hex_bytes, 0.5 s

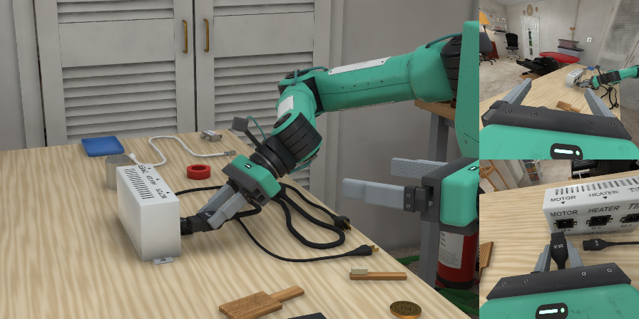R -51 485 1176, -73 58 -36, -45 0 90, 32. L 157 274 777, -80 7 59, 60 7 80, 110. Base. Camera 1400, 0 31 95, 100 0 0

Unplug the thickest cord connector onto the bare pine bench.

6E16C4883A35803679FFF800800800800800800000800800800
